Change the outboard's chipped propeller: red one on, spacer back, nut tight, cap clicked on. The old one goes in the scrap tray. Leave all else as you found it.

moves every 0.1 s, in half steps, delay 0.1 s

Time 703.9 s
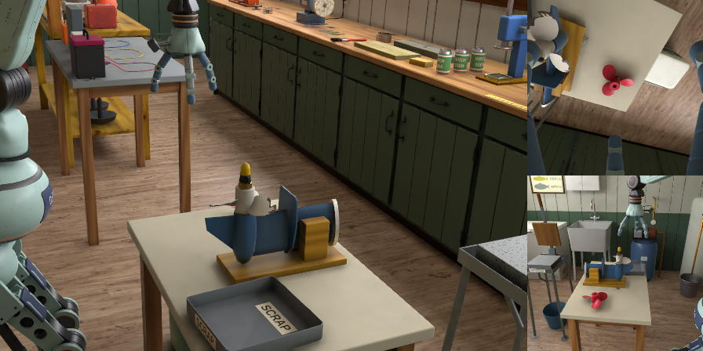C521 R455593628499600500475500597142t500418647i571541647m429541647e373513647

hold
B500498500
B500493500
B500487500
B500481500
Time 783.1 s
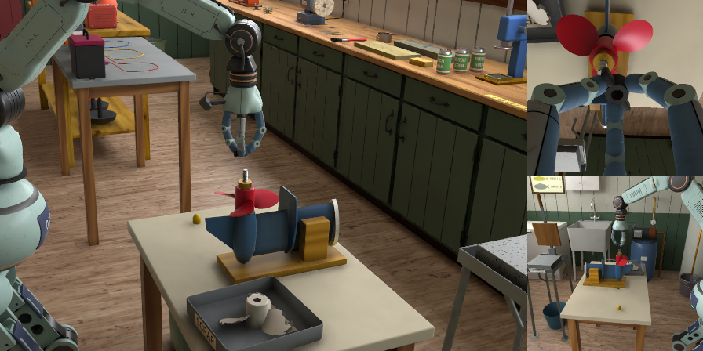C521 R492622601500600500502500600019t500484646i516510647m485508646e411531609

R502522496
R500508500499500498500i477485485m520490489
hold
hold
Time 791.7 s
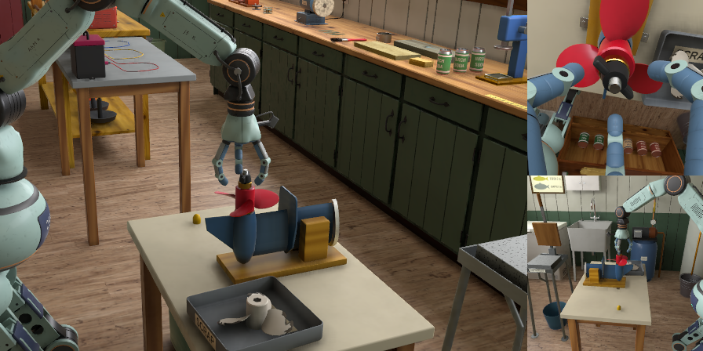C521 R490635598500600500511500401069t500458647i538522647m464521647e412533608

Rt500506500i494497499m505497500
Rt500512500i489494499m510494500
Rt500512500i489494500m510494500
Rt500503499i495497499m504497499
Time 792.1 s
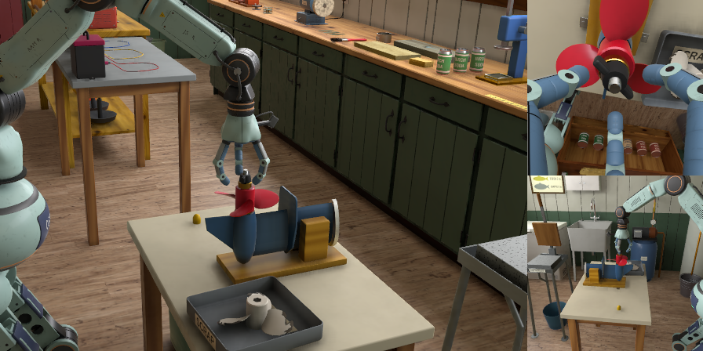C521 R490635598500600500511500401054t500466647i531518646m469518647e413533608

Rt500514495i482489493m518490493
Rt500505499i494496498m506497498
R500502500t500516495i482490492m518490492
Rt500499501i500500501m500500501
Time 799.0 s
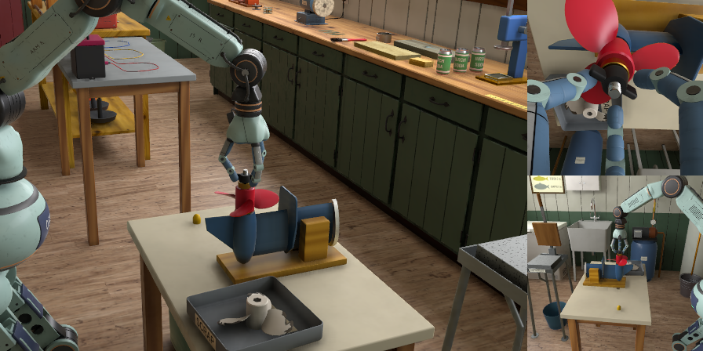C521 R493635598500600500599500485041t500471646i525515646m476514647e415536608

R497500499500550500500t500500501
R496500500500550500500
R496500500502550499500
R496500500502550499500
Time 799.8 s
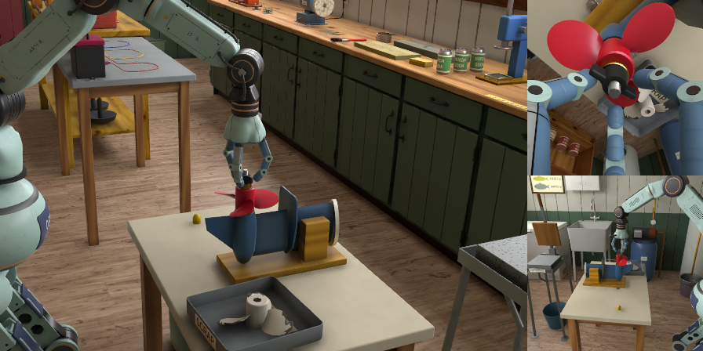C521 R492635597500600500566500425041t500471647i525515646m476514647e414535608

R497500502500552500500
R497500502500550500500
R497500502500550500500
R498500504502550499500
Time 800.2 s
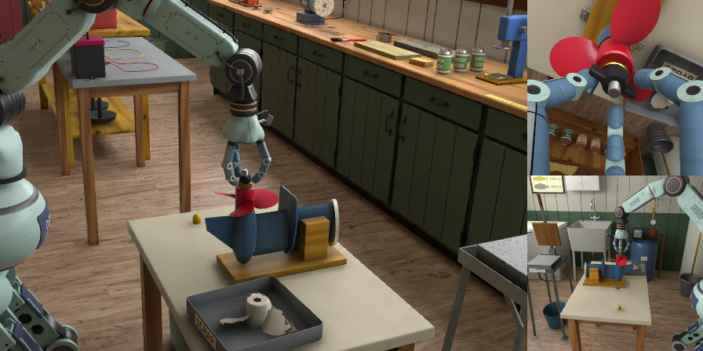C521 R491635598500600500533500406041t500471646i525515646m476514647e414534608

R498500504502550499500
R498500504500552500500
R499500503500552500500
R500498504500550500500
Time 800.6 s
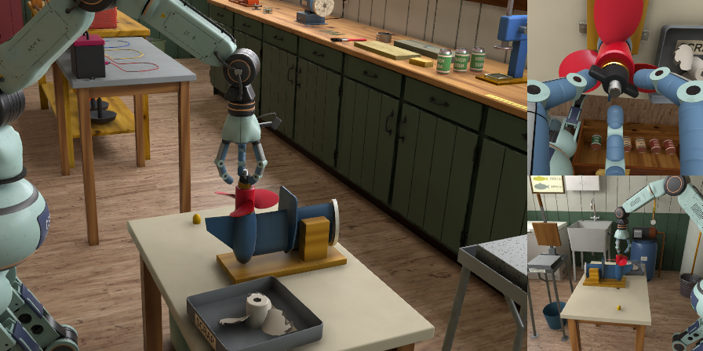C521 R490636599500600500491500400041t500472646i525515646m476514647e413534609

R502498503500550500500
R504500502502552499500
R505500504502552499500t500499501
R507500503500552500500
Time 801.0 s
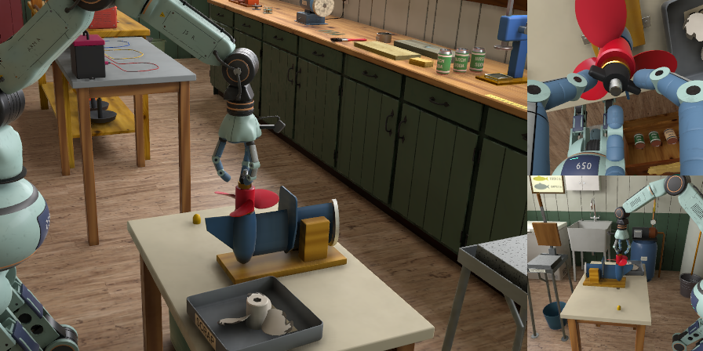C521 R489636600500600500459500409041t500472646i525515646m476514647e413533609

R506500501500552500500
R507500500502552499500
R511500498502554499500
R505502497500496500500t500496501i491500499
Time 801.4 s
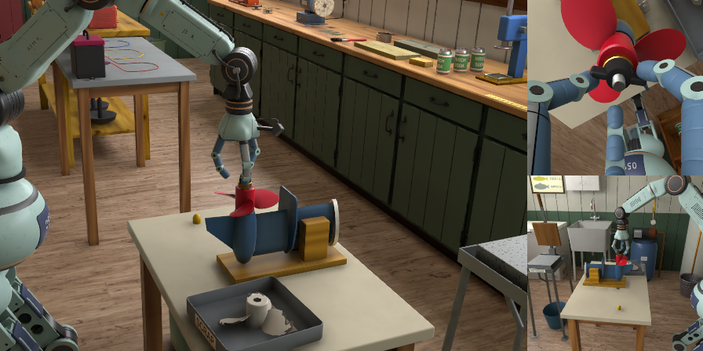C521 R488635602499600500430500429045t500474646i535512647m476514647e412533610

Rt500494501i484503499
R505502492i484501498
Rt500495501i486500498
Rt500495501i485500497
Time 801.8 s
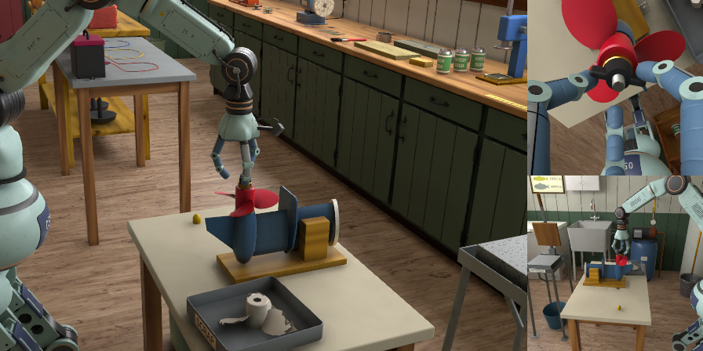C521 R488635602500600500435500424044t500473646i532513648m476514647e412533610

Ri484500497
R507502493500488500500i483500496
R510502489500472500500t500494501i481501496
R507500489500458500500i482501496
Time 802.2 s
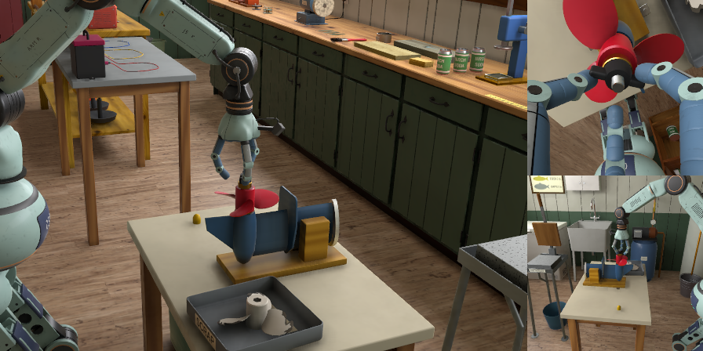C521 R488635601500600500441500419043t500472647i529513647m476514647e412533610

R502498489500450500500i483501496
R502492492500450500500
R500486496500456500500i490501496
R502474499500472500500t500502500i494500497
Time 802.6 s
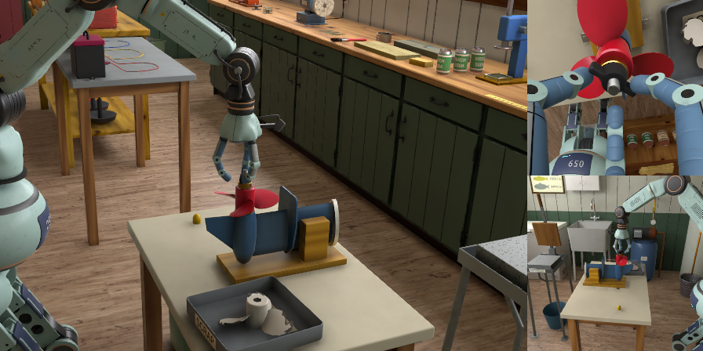C521 R489634599500600500477500403040t500467647i517516645m476514647e412533609

R506462501500490500500t500504499i496501498
R507448515i504499501
R501440532500498500500i510499503
R485456555500496500500t500501500i511498503
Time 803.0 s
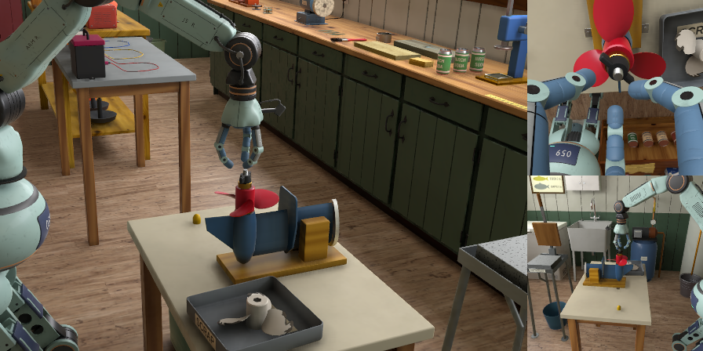C521 R490625601500600500482500402037t500470647i515516644m476514647e410531609

R464482575500492500500
R454504588501490502500i504500501
R452520589501490502500
R454538584500490500500
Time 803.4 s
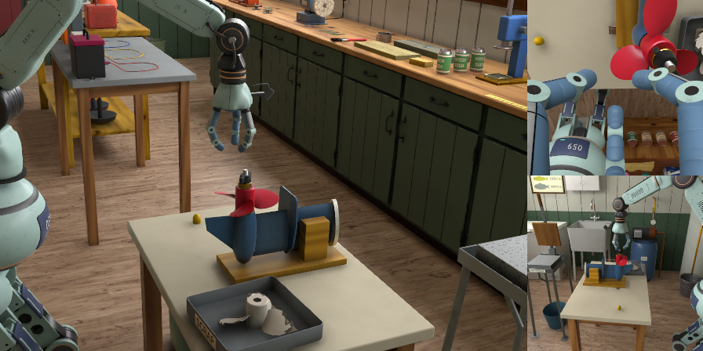C521 R482623620500600500489500401041t500471647i524514647m476514647e403525617

R457552577500488500500
R461564570501488502500
R467574561503488501500
R470580557502488499500
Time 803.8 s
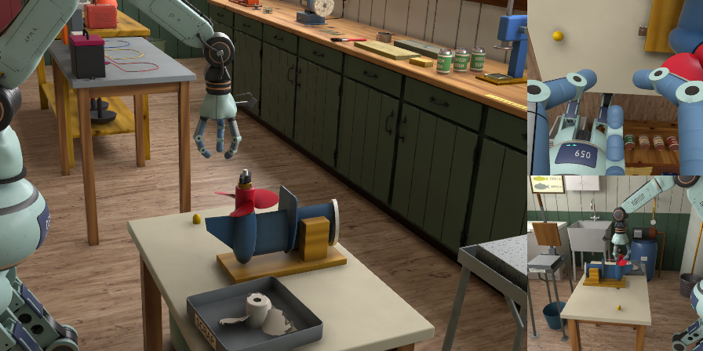C521 R474635634500600500497500400041t500471647i524514647m476514647e402525622

R469582555500490500500
R466580559500490500500
R466578562502488499500
R464574563502488499500
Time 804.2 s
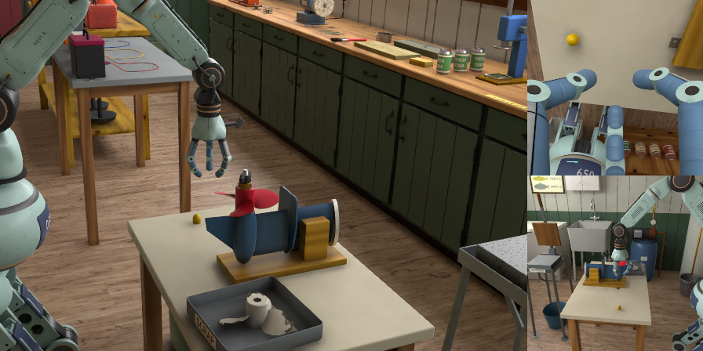C521 R467652647500600500505500400041t500471647i524514647m476514647e406529628

R463570566501490502500
R466572562500492500500
R470576554502494499500
R479582537502496499500
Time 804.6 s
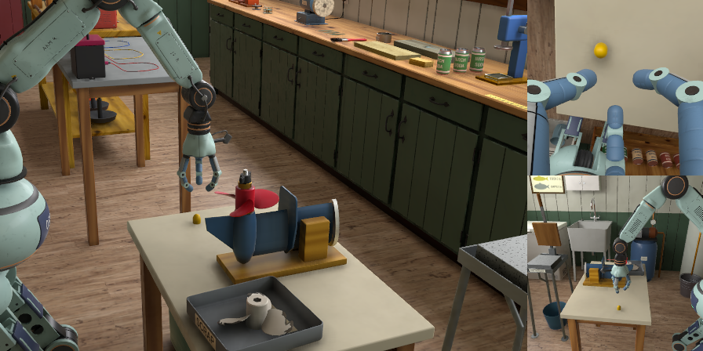C521 R459671662500600500513500401041t500471647i524514647m476514647e412538640

R491582515
R498568504
R500550500
R500526500
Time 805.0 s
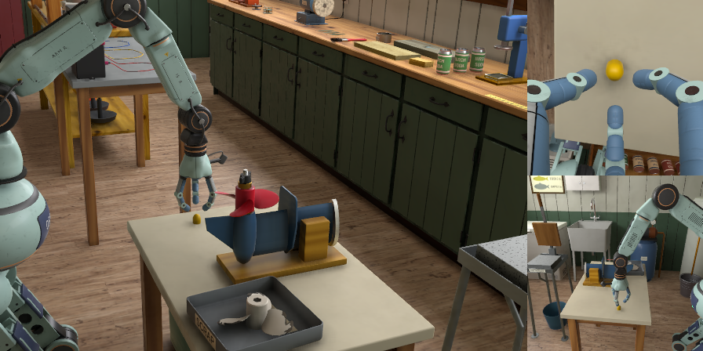C521 R458685664500600500513500401041t500471647i524514647m476514647e418548644

R500508500
hold
hold
R500514500
R499530498
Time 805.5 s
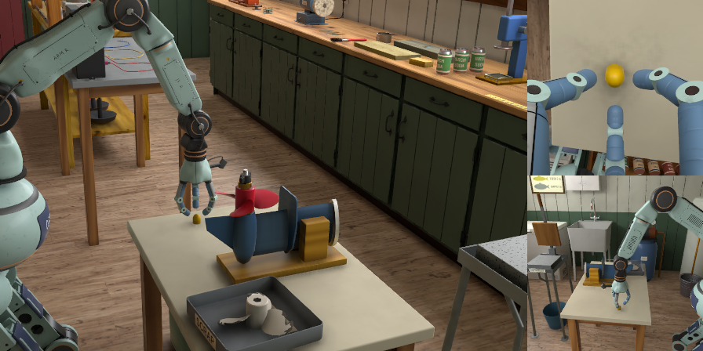C521 R458687664500600500513500401041t500471647i524514647m476514647e419549644

R499536498
R500530500
R500520500
hold
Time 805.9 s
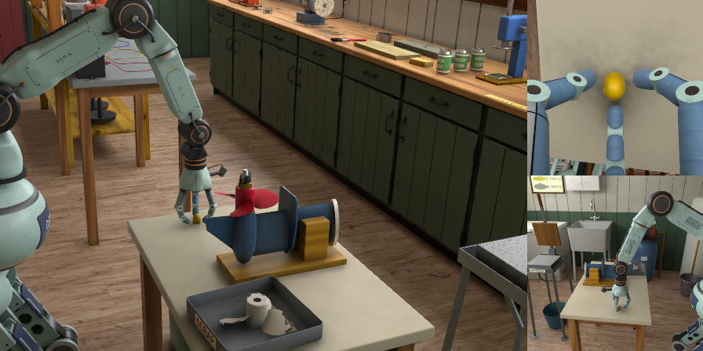C521 R458694664500600500513500401041t500471647i524514647m476514647e422554646

hold
Rt500505500i496497500m504497500
hold
Rt500505500i496497500m504497500
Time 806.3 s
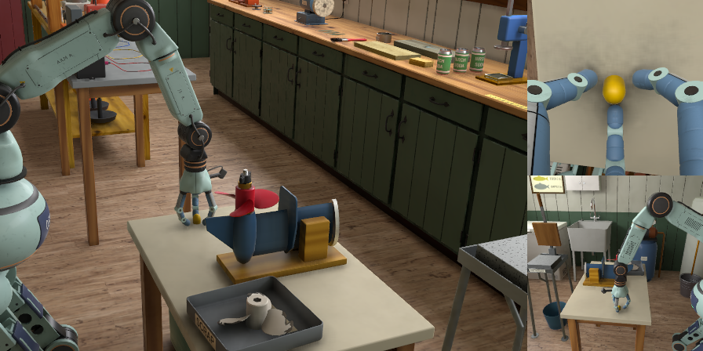C521 R458694663500600500513500401035t500475647i522513647m478513647e422554646

Rt500505500i495497500m505498500
Rt500505500i495498500m505498500
Rt500505500i495498500m505498500
Rt500505500i495497500m504497500
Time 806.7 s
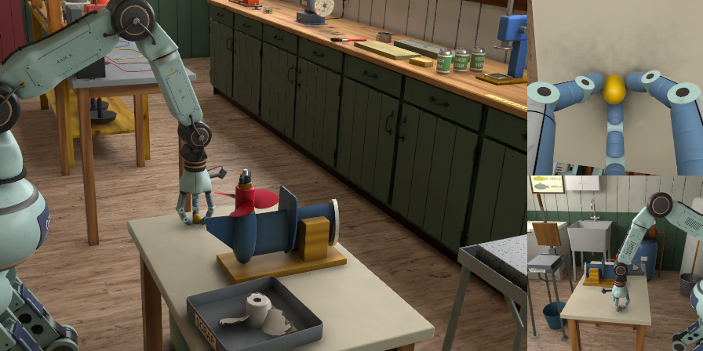C521 R458694664500600500513500401024t500480647i517510647m483510647e422554646

Rt500505500i495497500m504497500
Rt500501500i500499500m504497500
Rt500499499m505497499
Rt500505498i494496497m504498498
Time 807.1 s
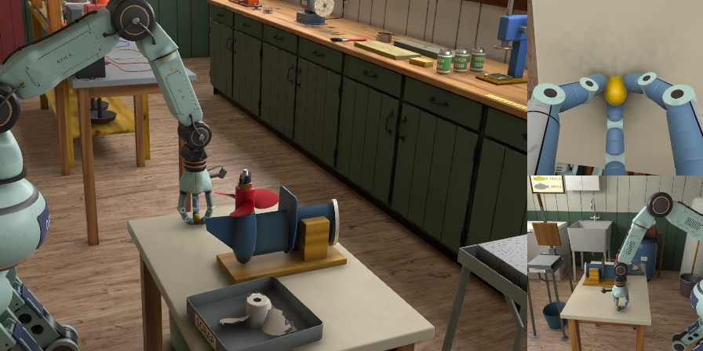C521 R458694663500600500513500401020t500481647i516510647m486508647e421554646

Rt500510496i489493494m508496495
R500498500i488494495
R500482500m507495496
R500460500i490493495
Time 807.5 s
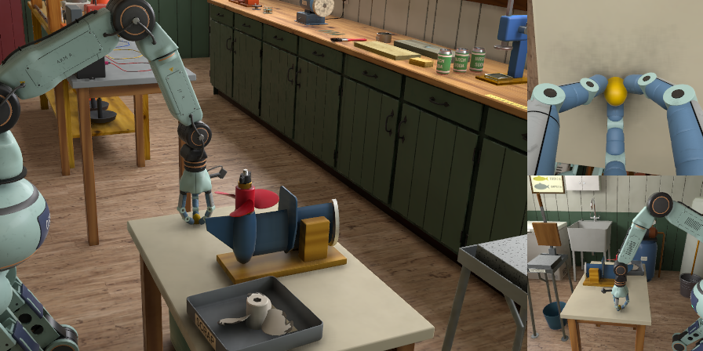C521 R458693663500600500513500401017t500483647i515510647m487508646e421554645

R500434500
R500414500m508496496
R502400499
R506398491i489492494m509495495
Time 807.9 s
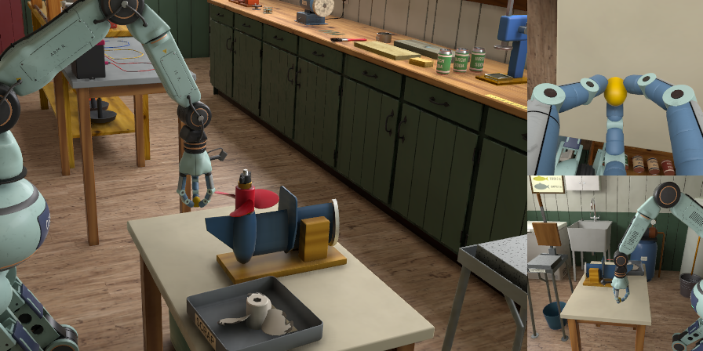C521 R458675664501600500513500401017t500483647i514509647m486508646e413541641

R519412467t500510496i488491493m510494495
R532428442t500511495i487490492m511494494
R541436429
R541436427t500510496i488491494m510495495
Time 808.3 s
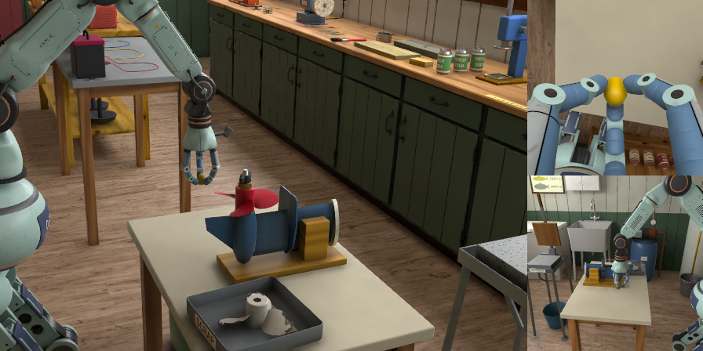C521 R464658653500600501513501401017t500483647i514509647m487508646e408532633

R541428429t500508496i490492494m508495496
R536422437i491492495m508496497
R534418441t500508497m507496497
R532418442t500509496i489492494m508495496
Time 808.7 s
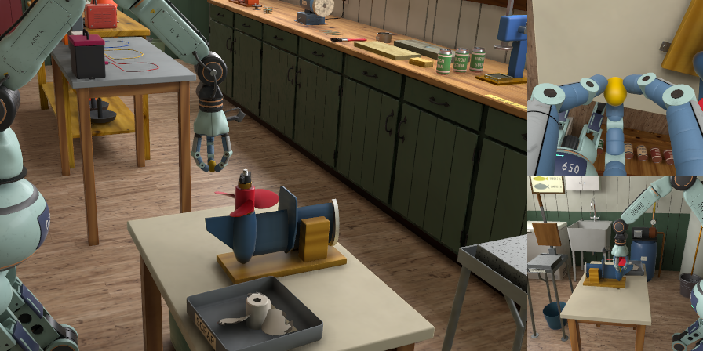C521 R471643640500600501513501401017t500483647i515509647m486508646e405528626

R533420439t500510496i488491494m510494495
R535426435498500501500t500511495i487491493m511494494
R542436428
R547450421
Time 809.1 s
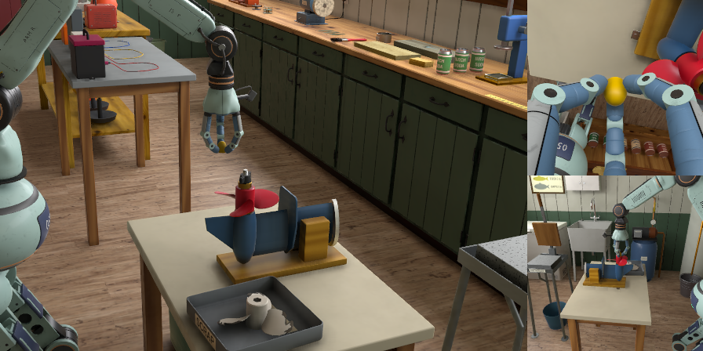C521 R478626627500600501513501401017t500483647i514509647m487508646e401524620

R549464412
R549478410t500508497i491493495m507496497
R546500416
R540518432t500509496i490492494m508496496
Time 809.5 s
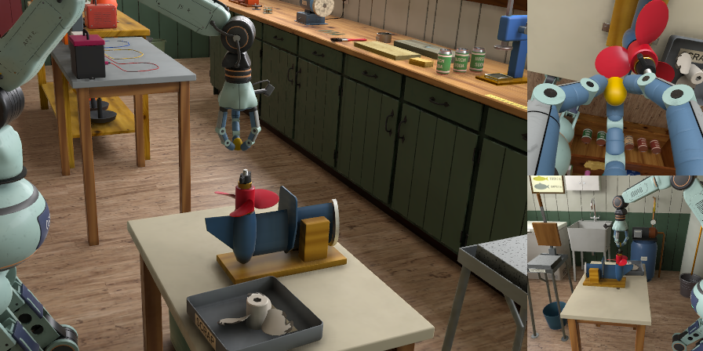C521 R489620606499600501513501401017t500483647i515509647m486508646e408529612

R524530459t500510495i488491493m510495495
R510534482t500508496i491492495m507496496
R502522496
R500508500
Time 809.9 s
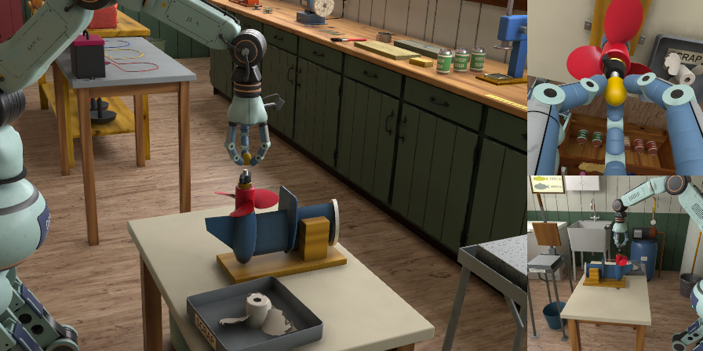C521 R493626600499600500513501401017t500483647i515509647m487508646e412533609

Rm507496497
hold
hold
R500504500
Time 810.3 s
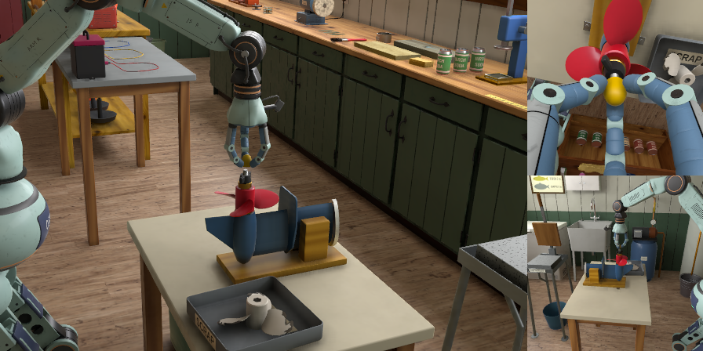C521 R493626600500600500513500401017t500483647i515509647m486508646e412533609

R498508501
R498510501
R500510500
R500512500
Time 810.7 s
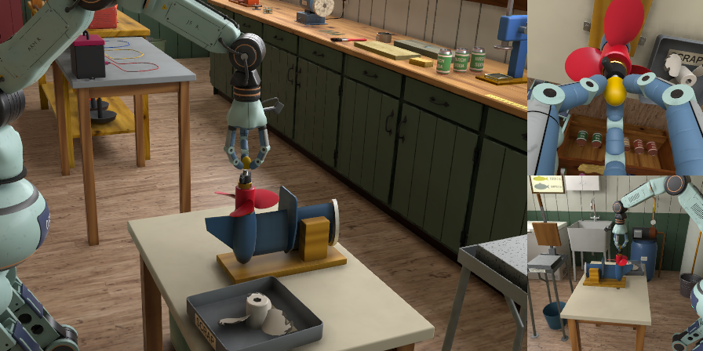C521 R492628600500600500513500401017t500483647i515509647m486508646e413533609

R500512500
R500510500
R500510500
R501506502
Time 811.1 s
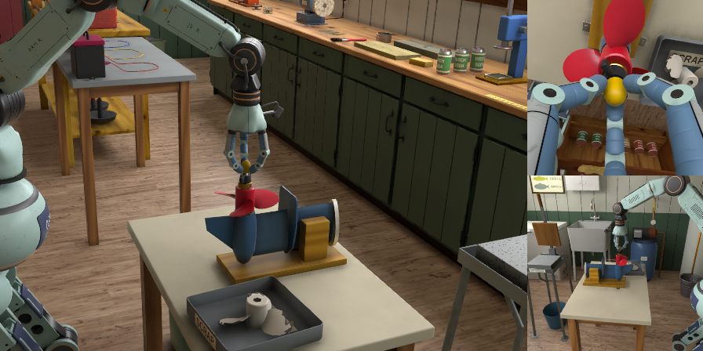C521 R492630600499600500513500401017t500483647i515509647m486508646e413534609

hold
R501500502499500498500
Rt501509496i489491494m509494495
Rt501510496i488490493m510494495
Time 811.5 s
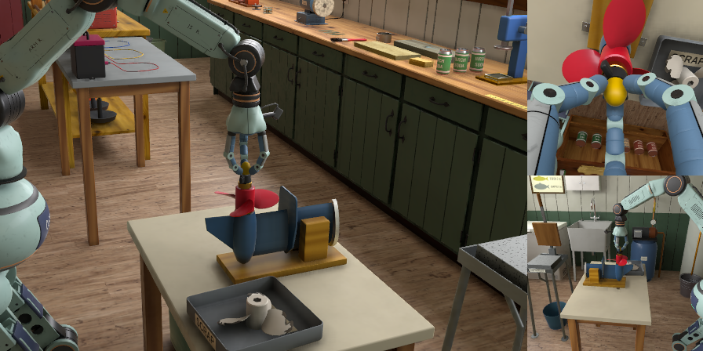C521 R492631600500600500513500401017t500483646i514509647m486508646e413534609

R503500501t501514493i484487489m515491491
R503504501t501523487i472481479m526485481
R503510501t501532479i463476466m536479468
R501512502t501532478
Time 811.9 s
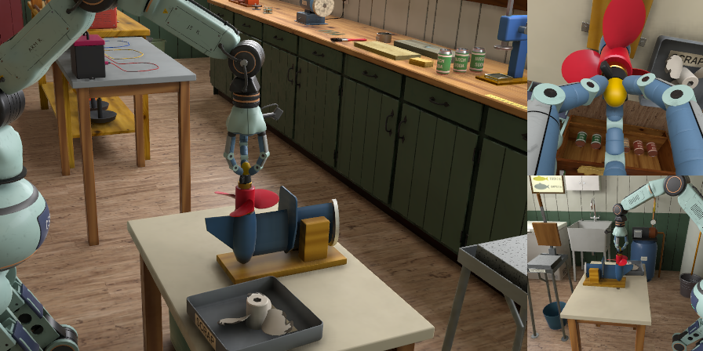C521 R492631600500600500513500401015t500484646i513509646m487507645e413534609

R501516502
R503520501m536481469
R503524501t501530480i466474467
Ri465476467m536480468
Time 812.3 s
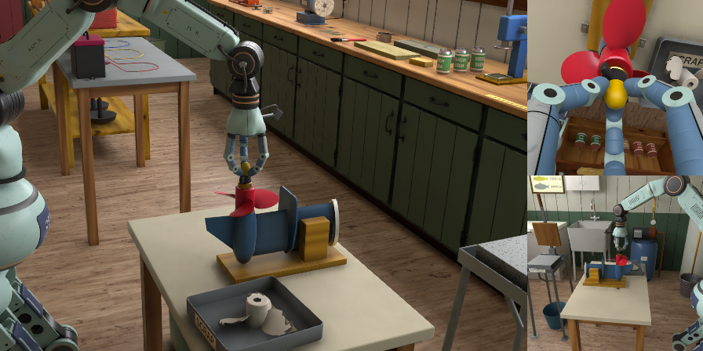C521 R492632600501600500513500401014t500485645i511511645m487506645e414534609

hold
hold
R502512499
R502500499t500523486i473480478m530485478
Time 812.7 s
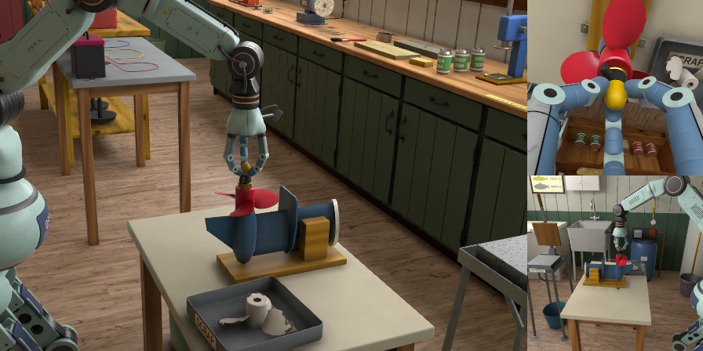C521 R492632600501600500513500401014t500485645i510511645m486506645e414534609

R500500500t500508496i490492494m512495494
Rt500499500i501500500m500501500
Rt500497500i503501500m498502500
Rt500496500i504502500m497502500
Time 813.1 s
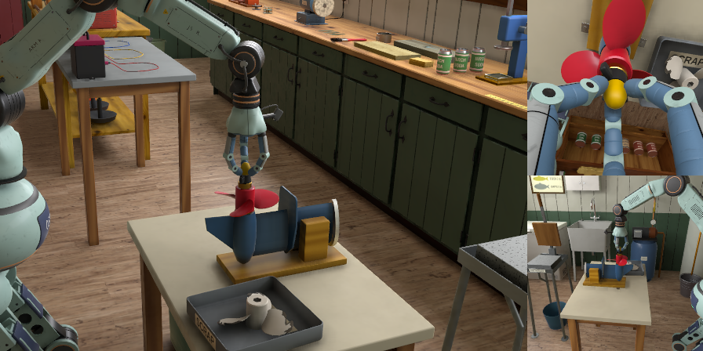C521 R492632600500600500513500401019t500483646i513512646m484507646e413534609

Rt500493500i507501500m496504500
Rt500493501i508500501m496505501
Rt500496501i506499501
R500496500
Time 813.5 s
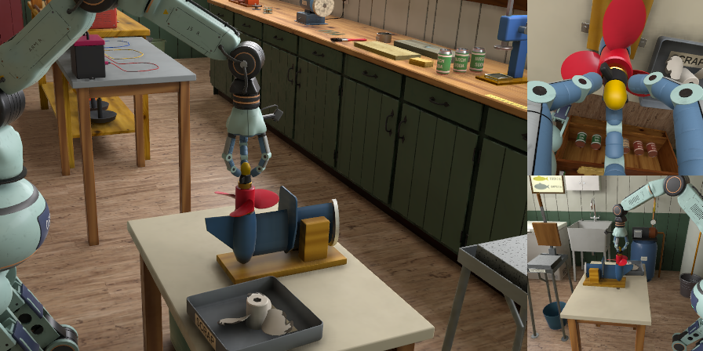C521 R492632600500600500513500401030t500476646i519513646m480511646e413534609

R500484500
R500470500
R500466500
R499468498
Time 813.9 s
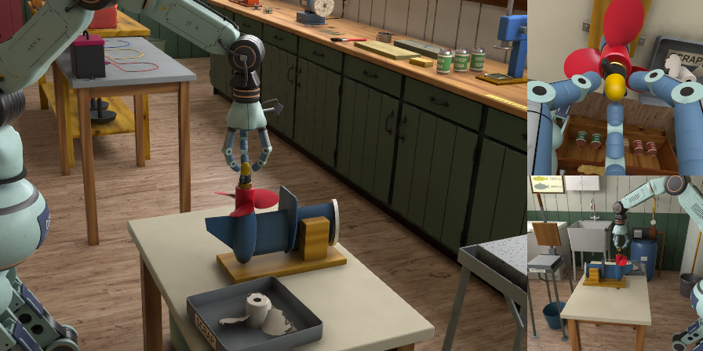C521 R492626600500600500513500401032t500476646i521512646m479512647e412532609

R501482497
R500494500
hold
Rt500506500i495497500m505497500
Rt500512500i490494500m511494500
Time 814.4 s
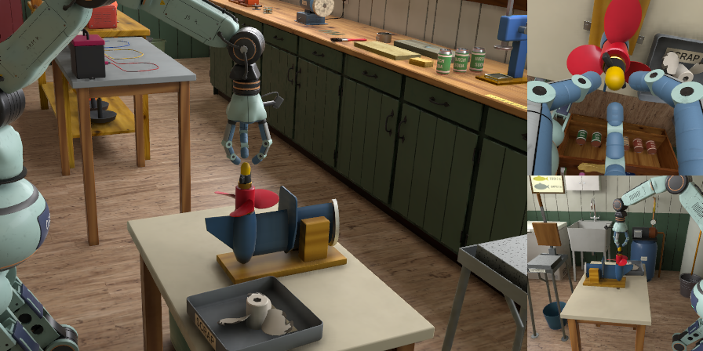C521 R492624600500600500513500401032t500476646i521512646m479512647e411532609

Rt500512500i490494500m511494500
Rt500504498i494496497m506496497
Rt500514493i481489489m519489489
Rt500505498i493496497m507496497
